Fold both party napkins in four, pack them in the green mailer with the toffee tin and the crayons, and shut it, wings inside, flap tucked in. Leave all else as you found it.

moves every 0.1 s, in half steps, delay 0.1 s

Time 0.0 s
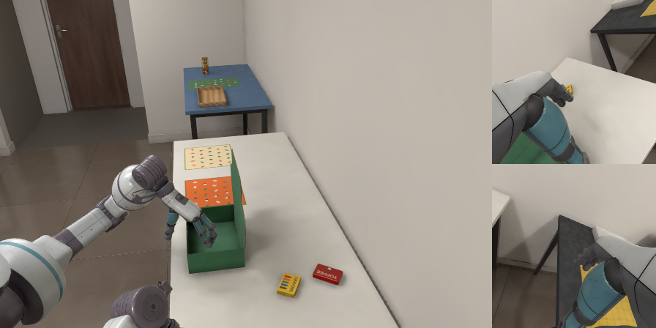C528 R465709381499600500596501472119t521486652i530630654m506630655e390677286 L442711511501600500404501528119t521514652i530370654m506370654e355730580

hold
R500496500 L500496500
R500488500e507516503 L500488500e505496498
R497476501e512522507 L498476499e506488496
R499466502e509514510 L498466499e505476498
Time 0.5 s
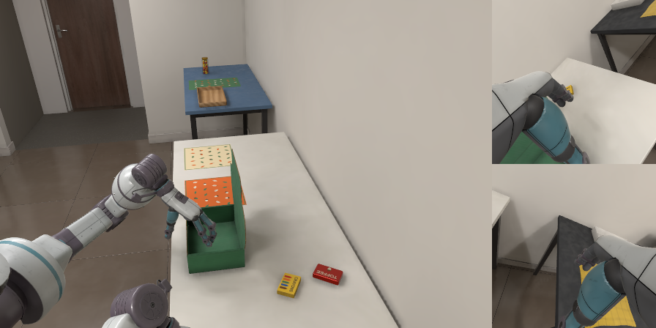C528 R465707381500600500596500472119t521486652i530630654m506630655e390678286 L442709511501600500404501528119t521514652i530370654m506370654e356730580

R498458499e506500511 L498460499e503466499
R498450499e506492513 L499450502e504458500
R500442500e505484515 L500442500e508450501
R500446500e504480512 L500444500e506452500
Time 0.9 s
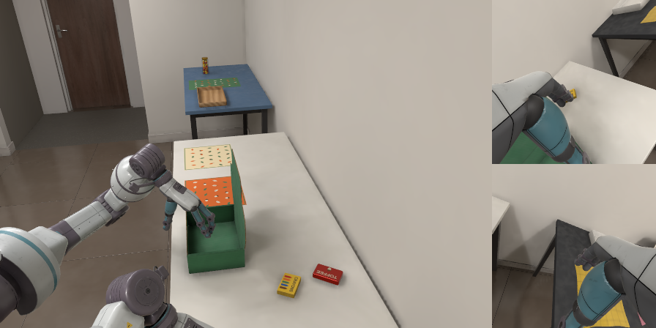C528 R464699381500600500596500472119t521486652i530630654m506630655e392679288 L442701511501600500404501528119t521514652i530370654m506370654e357723579

R500450500498500499500e502478512 L500450500e504456500
R500454500e501476509 L502454501e500458500
R502456501e501474509 L502456501499500497500e500458500
R500464500500500500500e500478506 L500462500e500466500
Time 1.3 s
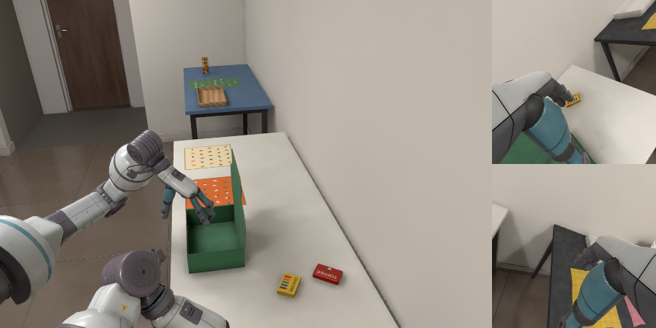C528 R464687381500600500596500472119t521486652i530630654m506630655e393674291 L442688511501600500404501528119t521514652i530370654m506370654e358713579

R500468500e500482506 L500468500500500500500e501470498
R500458500e501478509 L501460498e504462500
R502456501e501474509 L501456498e503458499
R500458500e499474508 L500456500e502458501
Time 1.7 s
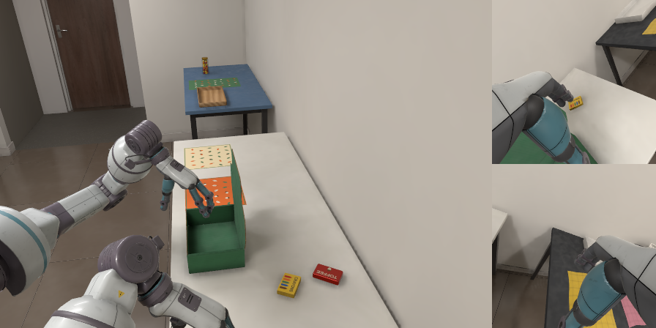C528 R464678381500600500596500472119t521486652i530630654m506630655e393669293 L442680511501600500404501528119t521514652i530370654m506370654e359705579

R500460500e499474508 L500460500e500462500
R500456500e499472508 L500456500e503460499
R500452500e500470511 L500452500e503458499
R500452500e498470510 L500452500e500456500
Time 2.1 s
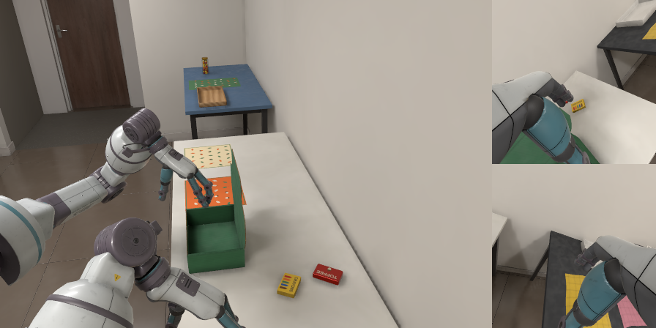C528 R464669381500600500596500472119t521486652i530630654m506630655e393664294 L442671511501600500404501528119t521514652i530370654m506370654e359696579

R500454500e498472510 L500454500e500456500
R500458500e497474512 L500456500e500458500
R500458500e497476512 L500458500e498458499
R500464500e497480514 L500462500e498462499
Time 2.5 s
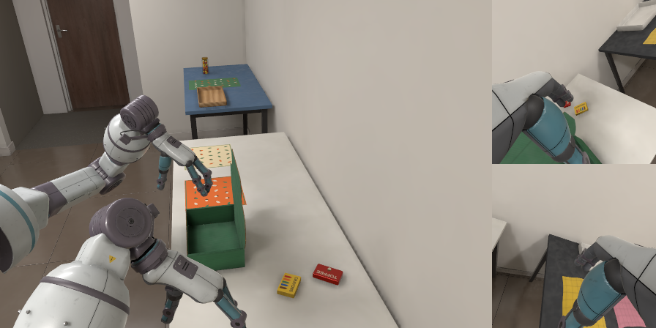C528 R464659381500600500596500472119t521486652i530630654m506630655e392658297 L442661511501600500404501528119t521514652i530370654m506370654e360687579

R500472500e495486513 L500470500e497470497
R502486501e497502514 L501484498e500482496
R503498499e501514513 L503496499e501494496
R502508501499500502500e505518509 Le501502496
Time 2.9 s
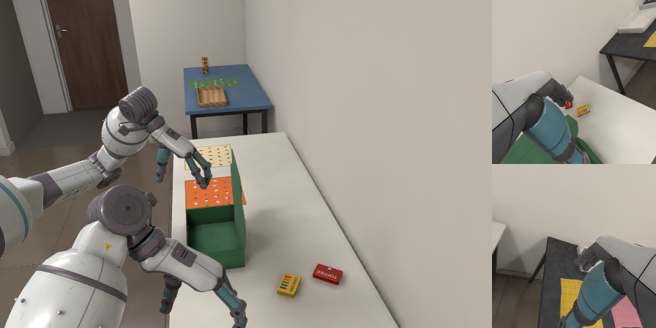C528 R464654381500600500596500472119t521486652i530630654m506630655e392655299 L442656510501600500404501528119t521514652i530370654m506370654e359680578

L502498501500500500500
R500494500500500500500
R498496499
hold
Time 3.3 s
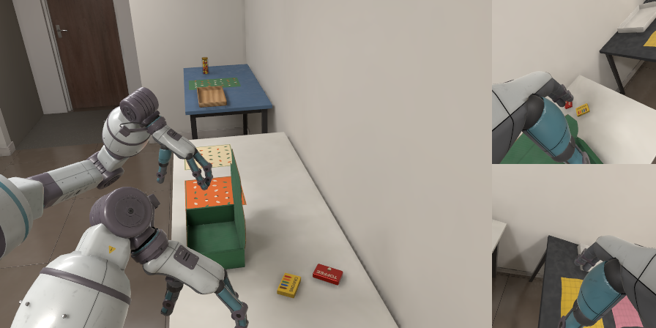C528 R465655381499600500596501472119t521486652i530630654m506630655e392657301 L442656511501600500404501528119t521514652i530370654m506370654e359680578

Li499500500m500504500
Li497500500m500529496
Li494500499m501562475
Li493500499m502565452
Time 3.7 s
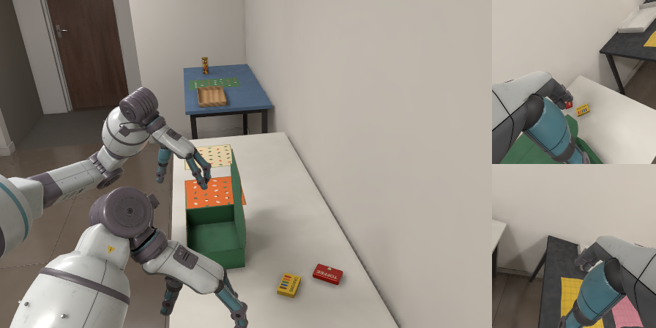C528 R465655381499600500596501472119t521486652i530630654m506630655e392657301 L442656511501600500404501528119t521514652i529370654m506378654e359680578

Lm502543448
Lm502517466
Lm501505487
L500500500m501502492
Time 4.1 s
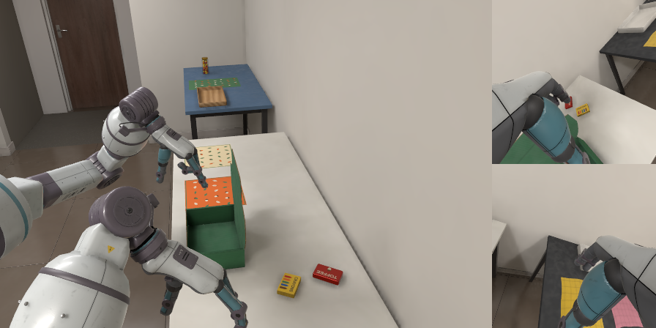C528 R465655381499600500596501472119t521486652i530630654m506630655e392657301 L442656511501600500404501528086t521514652i522371653m508444599e359680578

Lm500501495
Ri499500500m500497500
Ri497500500m500476497
Ri494500500m501442479
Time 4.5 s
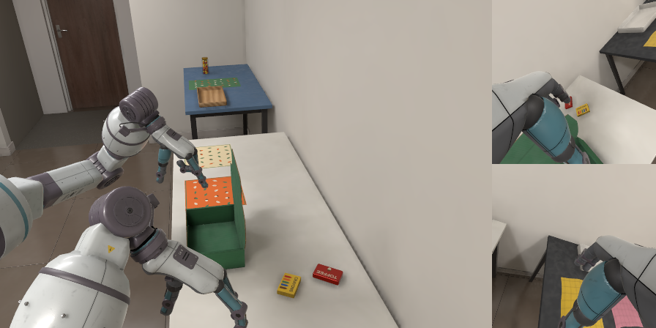C528 R465655381499600500596501472119t521486652i530630654m506630654e392657301 L442656511501600500404501528085t521514652i522371653m508446593e359680578

Ri493500499m502431450
Rm502451445
Rm502480460
hold
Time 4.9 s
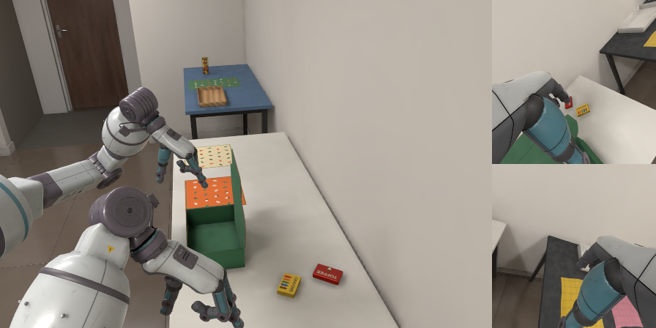C528 R465655381499600500596501472084t521486652i522626654m508556603e392657301 L442656511501600500404501528085t521514652i522371653m508446593e359680578

Rm501499494
Rm500500498
hold
B500501500
B499503501
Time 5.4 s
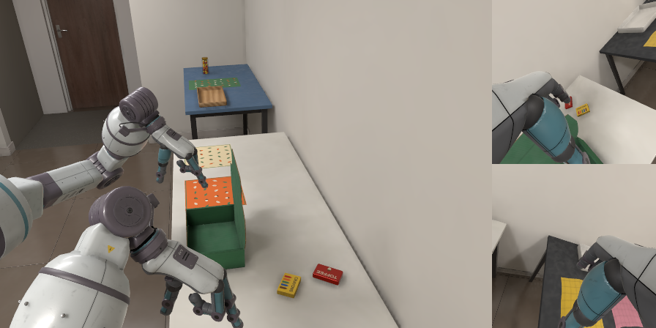C528 R465655381499600500596501472083t521486652i522625654m508554593e392657301 L442656511501600500404501528085t521514652i522371653m508446593e359680578

B498504501
B498506501
B498507501
B497509502
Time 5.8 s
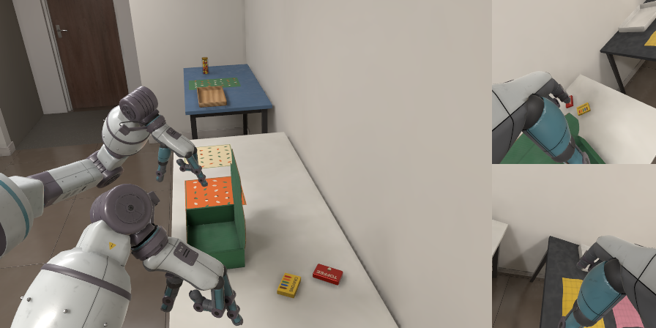C528 R465655384499600500596500472083t521486652i522625654m508554593e392657302 L442656513501600500404501528085t521514652i522371653m508446593e359680580

B497510503
B496511503
B496512503
B495514503
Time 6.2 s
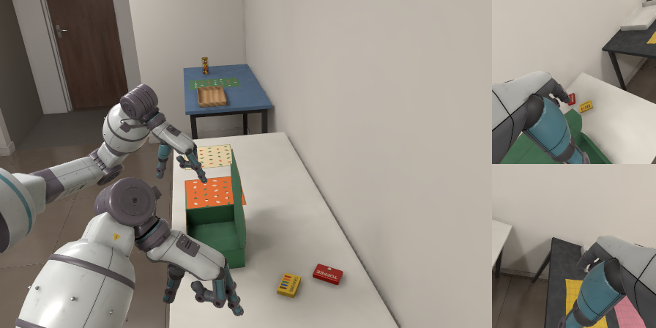C528 R465655390499600500596501473083t521486652i522625654m508554593e393657307 L441656519501600500404501527085t521514652i522371653m508446593e357680585

B495516503
B494517504
B494518504
B493520505
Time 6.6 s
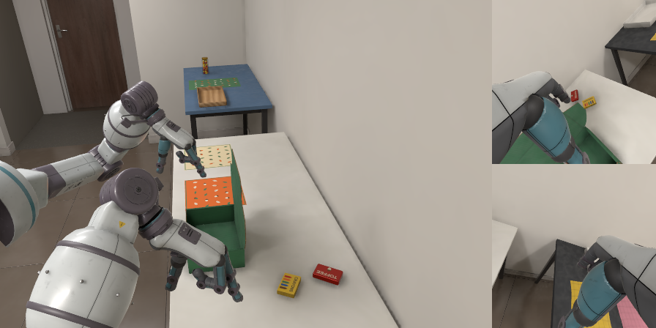C528 R465655398499600500597501474083t521486652i522625654m508554593e394657315 L440656527501600500403501526085t521514652i522371653m508446593e356680592

B493521505
B492522505
B492523505
B492525506
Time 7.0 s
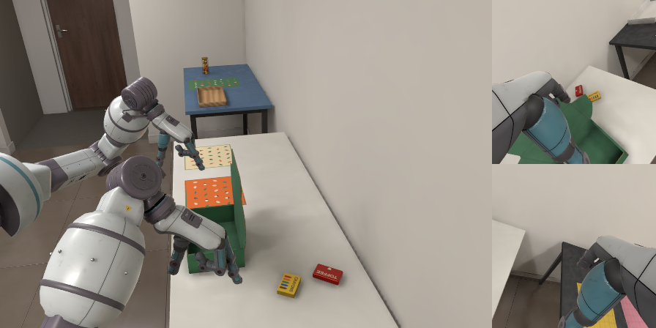C528 R465655409499600500597501475083t521486652i522625654m508554593e395657326 L438656537501600500403501525085t521514652i522371653m508446593e353680602

B492526506
B491527506
B490528506
B490529507
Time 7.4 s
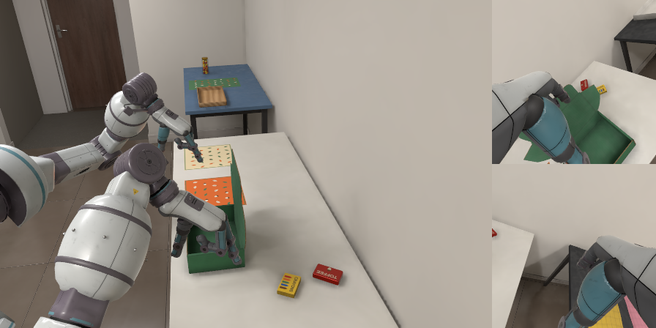C528 R465655425499600500597501477083t521486652i522625654m508554593e396657339 L435656553501600500403501523085t521514652i522371653m508446593e349680615

B489530507
B489532507
B489533507
B489533508
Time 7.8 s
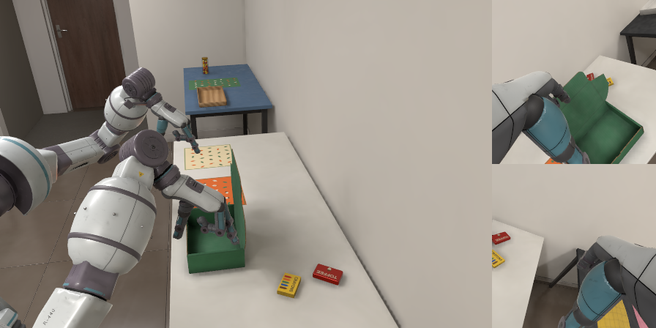C528 R464655440499600500598501479083t521486652i522625654m508554593e397657354 L432656567501600500402501521085t521514652i522371653m508446593e345680629

B488534508
B488535508
B488536508
B488537509
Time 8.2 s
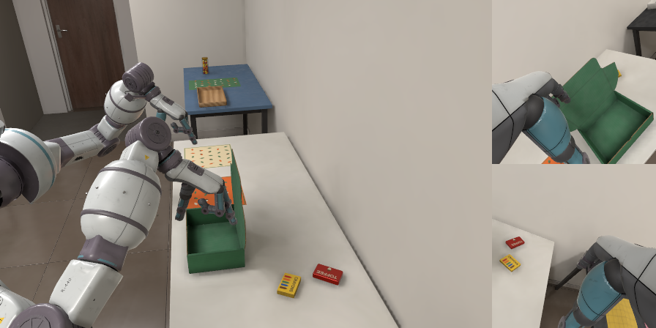C528 R463655459499600500598501481083t521486652i522625654m508554593e398657372 L428656586501600500402501519085t521514652i522371653m508446593e339680645

B487537509
B487538509
B487539509
B486539509
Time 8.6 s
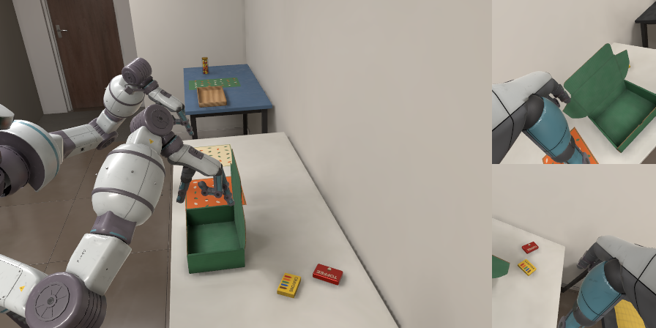C528 R461655483499600500599501484083t521486652i522625654m508554593e398657391 L422656608501600500401501516085t521514652i522371653m508446593e333680663

B486540509
B486540509
B486541509
B486541510
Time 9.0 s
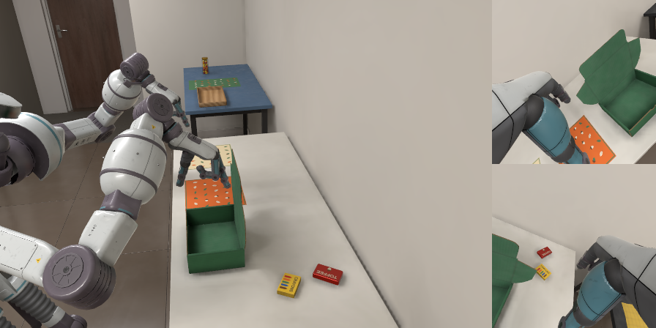C528 R458655505499600500599500487083t521486652i522625654m508554593e398657412 L416656630501600500401501513085t521514652i522371653m508446593e325680682

B486542510
B486542510
B485542509
B485542510
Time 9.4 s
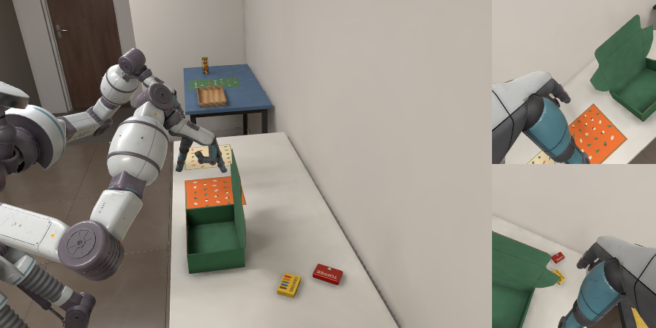C528 R455655528499600500599501490083t521486652i522625654m508554593e398657433 L410656652501600500401501510085t521514652i522371653m508446593e317680701

B485543510
B485543510
B485543510
B486543510
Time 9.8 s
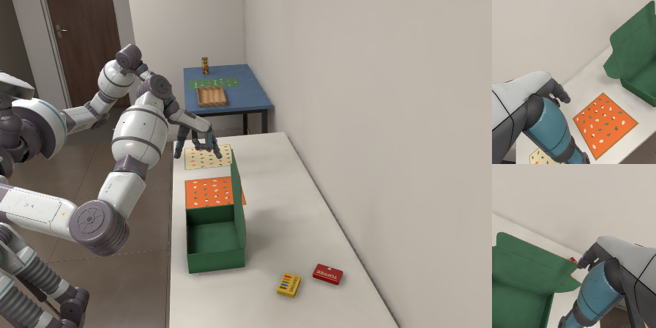C528 R451655552499600500600501492083t521486652i522625654m508554593e396657455 L402656674501600500400501508085t521514652i522371653m508446593e308680721

B486543510
B485542509
B485542509
B486542510
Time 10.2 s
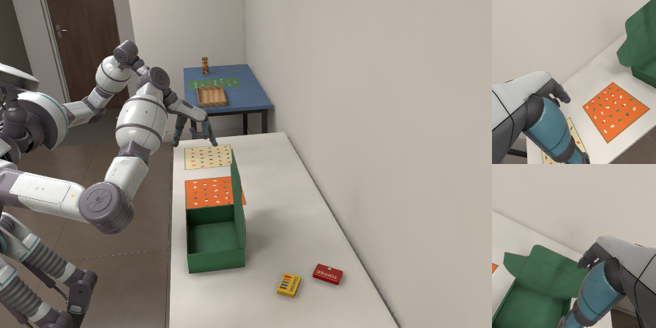C528 R446655575499600500600501495083t521486652i522625654m508554593e394657477 L394656696501600500400501505085t521514652i522371653m508446593e298680740

B486542510
B485542510
B485542509
B486541510
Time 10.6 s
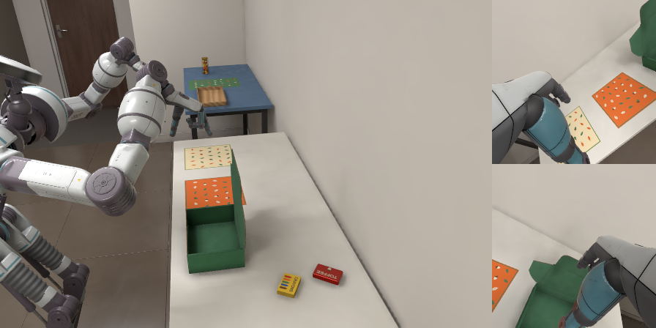C528 R441655599499600500600501498083t521486652i522625654m508554593e392657499 L385656718501600500400501502085t521514652i522371653m508446593e288680759

B486541509
B486540509
B487539509
B487539509
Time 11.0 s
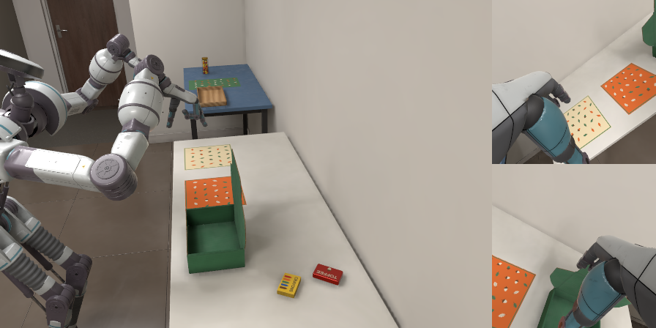C528 R435655621499600500600501501083t521486652i522625654m508554593e389657520 L376656738501600500400501499085t521514652i522371653m508446593e278680777

B487539509
B487538509
B487537509
B488536508
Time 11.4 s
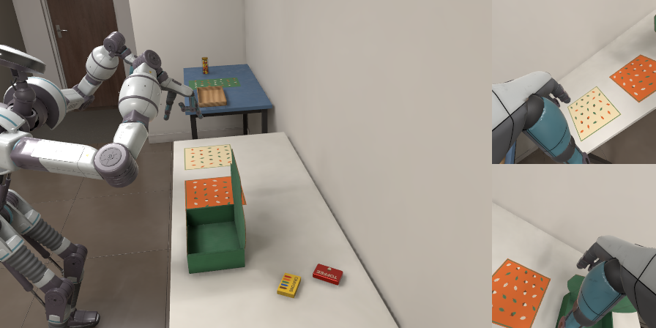C528 R429655641499600500600501504083t521486652i522625654m508554593e385657540 L367656757501600500400501497085t521514652i522371653m508446593e268680793

B488535508
B488534508
B488533508
B489533507
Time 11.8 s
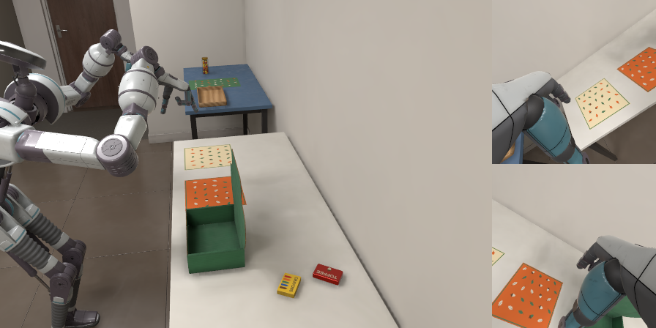C528 R423655660499600500600501506083t521486652i522625654m508554593e382657558 L358656774501600500400501494085t521514652i522371653m508446593e259680808

B489532507
B490531507
B490530507
B490529507
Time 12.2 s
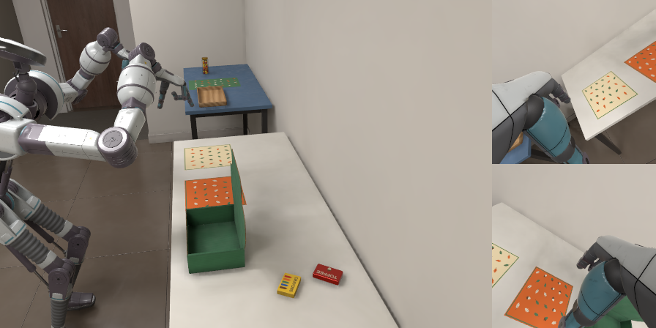C528 R417655677500600500600500508083t521486652i522625654m508554593e378657574 L350656790501600500400501492085t521514652i522371653m508446593e250680822

B490527506
B491526506
B492525506
B492524506
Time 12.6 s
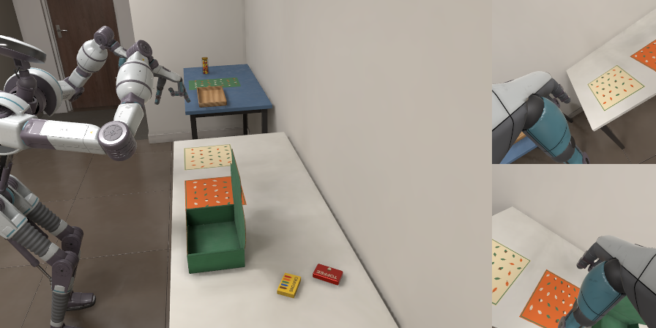C528 R412655691500600500600500510083t521486652i522625654m508554593e375657588 L342656803501600500400501490085t521514652i522371653m508446593e242680833

B492523505
B493521505
B493520505
B494519504
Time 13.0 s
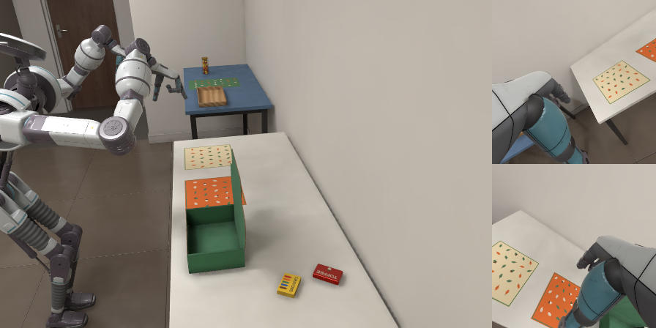C528 R407655703500600500599500511083t521486652i522625654m508554593e372657599 L336656814501600500401501489085t521514652i522371653m508446593e235680843

B494518504
B495516504
B495514504
B495513503
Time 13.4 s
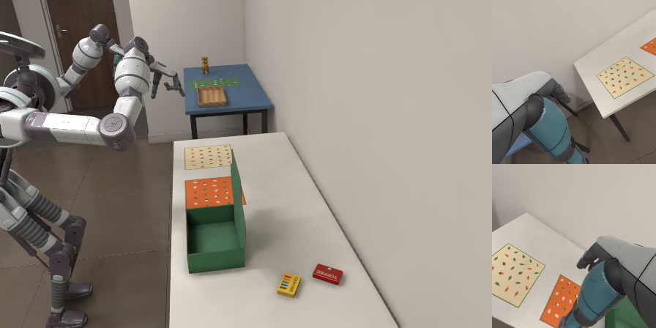C528 R404655712500600500599500513083t521486652i522625654m508554593e369657608 L332656822501600500401501487085t521514652i522371653m508446593e229680850

B496512502
B497511502
B497509502
B497507502
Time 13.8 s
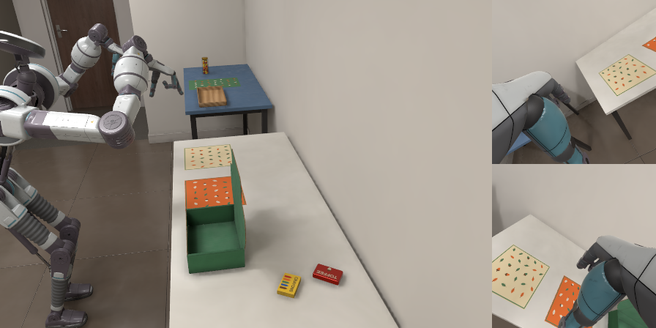C528 R401655718500600500599500513083t521486652i522625654m508554593e368657614 L328656827501600500401501487085t521514652i522371653m508446593e226680855

B498506501
B499505501
B499503501
hold
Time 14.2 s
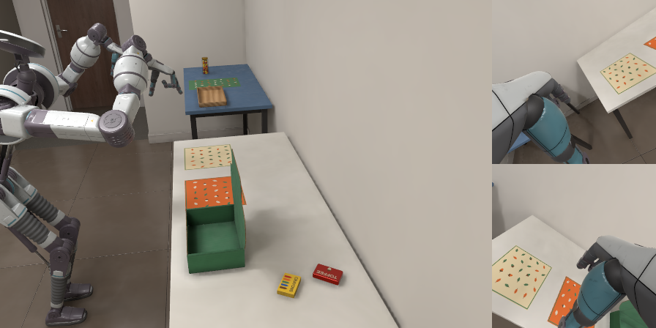C528 R400655721500600500599500514083t521486652i522625654m508554593e367657617 L327656830501600500401501486085t521514652i522371653m508446593e224680857

hold
hold
hold
hold
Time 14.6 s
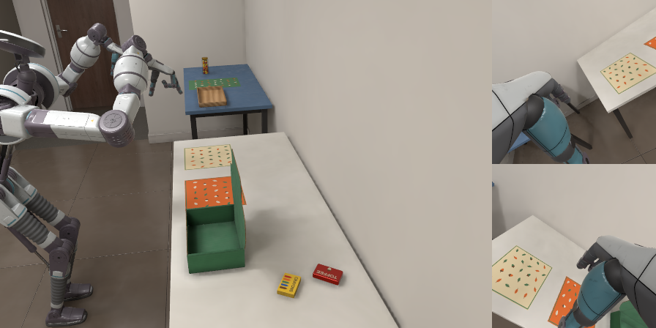C528 R400655721500600500599500514083t521486652i522625654m508554593e367657618 L327656830501600500401501486085t521514652i522371653m508446593e223680858

hold
hold
hold
hold
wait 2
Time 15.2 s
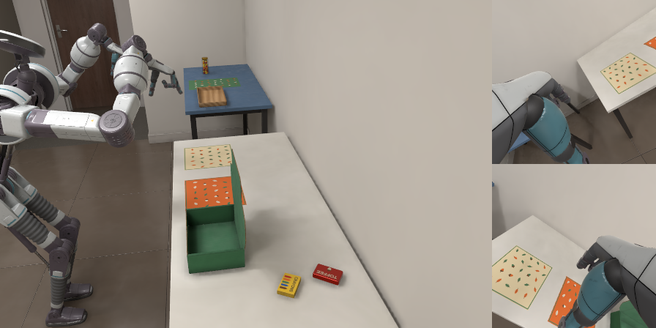C528 R400655721500600500599500514083t521486652i522625654m508554593e367657618 L327656830501600500401501486085t521514652i522371653m508446593e223680858

hold
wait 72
R504538506501500498500t500501500i499498500e496488477 L505544498501500498500t500499500i499508502
R507578514500500496500t500504501i499495500e494474457 L512588496t500495501i499512502
R509600514t500508501i500492500e493472454 L515612495499500497500t500492502i500514502
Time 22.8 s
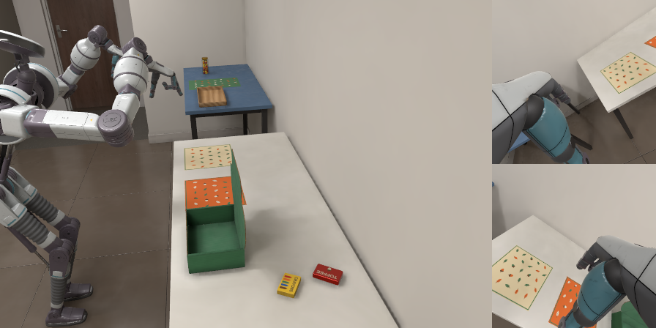C528 R400660722500600500599500514081t521487652i522622655m508554593e366656616 L327662829502600501401502486083t522513652i521374654m508446593e223683857

R511596515501500496500t500510501i500493499e493498469 L515606495500500496500t500490501i500512500
R509596514503500497500t500511500e494530487 L516606491500500494500t500489501i500511500
R509598514502500494500t500511500i500494499e496550494 L522606489t500489500i500511500
R509598514t500511500i500493500e496552500 L529602486501502496500t500490500i500511500
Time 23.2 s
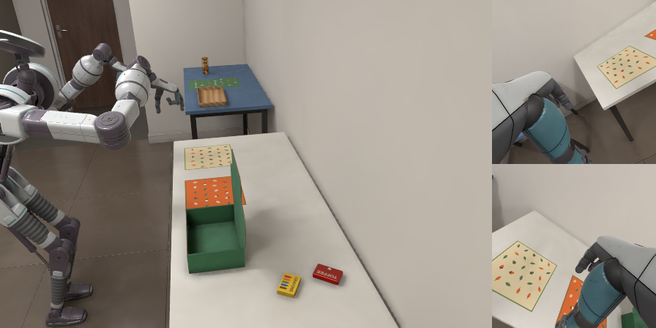C528 R402680725503600500599497514064t522499653i522613655m508554593e365656610 L331685828505600500401505486062t522501654i521391655m508446593e218702849

R509592514501502496500t500511500i500490500e495550502 L538596481501502496500t500490500i500511500
R509588514501502496500t500511500i500489500e493546501 L547590474500500496500t500490500i500511500
R508588512501500496500t500511500i500489500e493546501 L556586468500500496500t500490500i501510500
R508578512502500494500t500511500i500489500e493542501 L565578466t500491500i501505500
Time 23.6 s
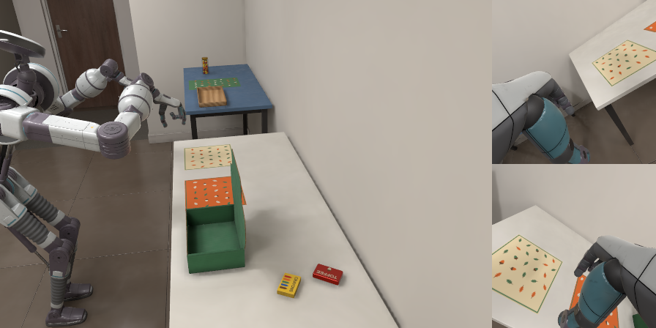C528 R404700728506600500599494513045t522512653i522601655m508554593e364666610 L340705823506600501401506487043t522489654i521404655m508446593e215711843

R508576512t500510500i500495500e492546503 L571572462501500496500t499491500i500504500
R506570511501500496500t500509500i500495500e491554507 L575564457500500494500t500490500e547518495
R507568509t500501500i500496500 L579560454t500499499i500504499m500500499e558528489
R506562507500500496500t500507499i501487498m500500497 L581554453500500496500t501491498i502512498m500500497e569534482
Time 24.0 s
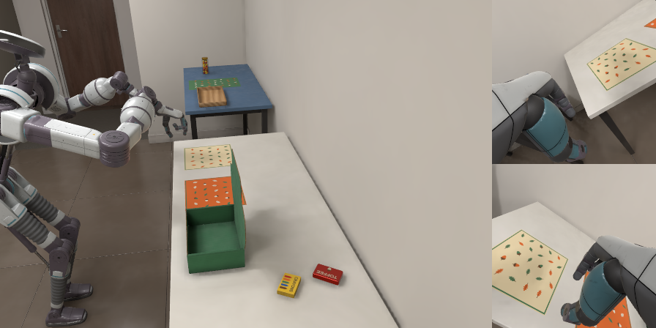C528 R406715730508600501599492513029t522524653i522593655m508554593e362676611 L355720815508600501401508488030t521478654i522409655m508446593e222713843

R507556509t500499500i500498500m500501500 L586548452500500496500t500499500i500501500m500499500e576536476
R504560510501500496500t500501500i500498500m500500501 L584550452500500496500t500497500i500500501m500500501e577544468
R505558509t500499501i499505501m500500502 L584548452500500496500i499494501
R505556509t500501500 L586548452500500496500m500500501
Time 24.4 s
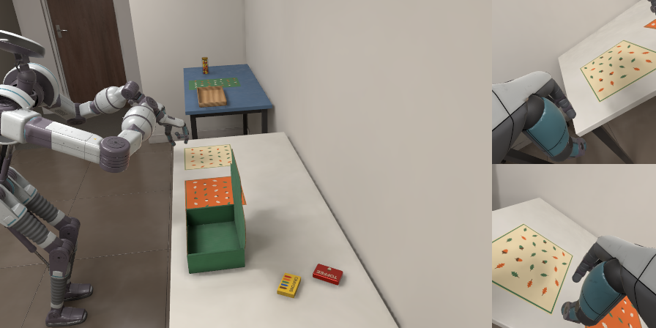C528 R407728732511599501599489512026t522525653i522588655m508554593e361683613 L372731805510599501401510488026t522475653i522412655m508446593e238721838

R505556509501500498500 L586546450
R505558509501500496500 L586548450500500496500
R506556507e491526507 L586548452
R505556509501500496500e493522508 L585548454500500496500
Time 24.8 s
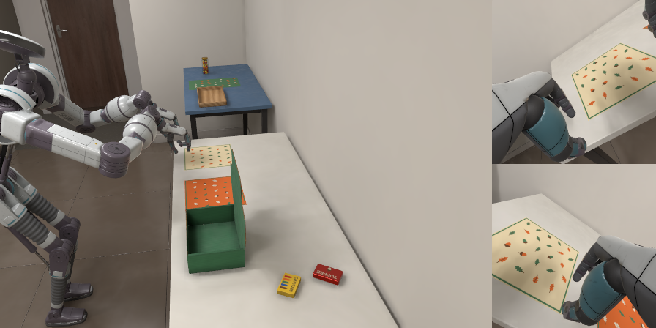C528 R408740734512599501599488512026t522526653i522590655m509554593e359689615 L390741795512599501401512488026t522474653i522410655m508446593e254730828

R505552509 L578542456
R502536505501500498500 L550528471501500496500
R501510503
hold
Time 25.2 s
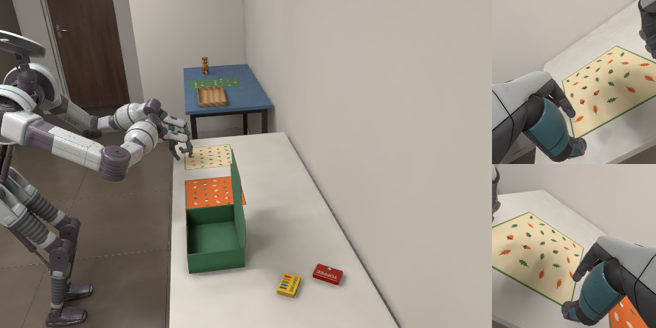C528 R410748736513599502598486512026t522526653i522590655m509554593e357694616 L403748787513599502402513488026t522474653i522410655m508446593e266736818

hold
L499500502
L502502501
L504502501
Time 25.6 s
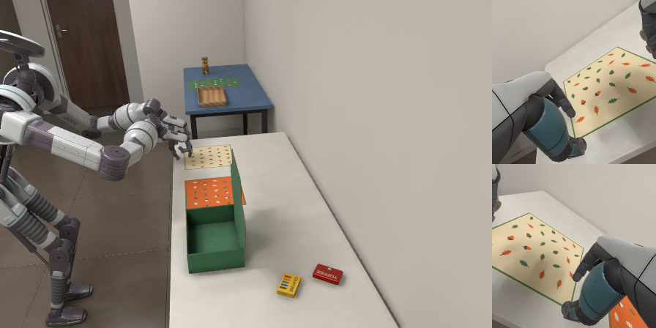C528 R409748736514599502598486512026t522526653i522590655m509554593e357694616 L403748788514599502402514488026t522474653i522410655m508446593e266736818

R503500499
hold
R500500500 L500502500
hold
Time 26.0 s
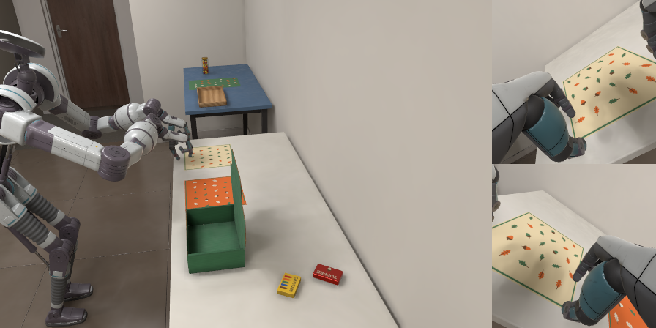C528 R410748735514599502598486512026t522526653i522590655m509554593e357694616 L403748788514599502402514488026t522474653i522410655m508446593e266736818

hold
R508522501498500521500 L511516504496500520500
R514542501497500540500 L521534506493500540500
R520550504496502543500 L528542505493500545500
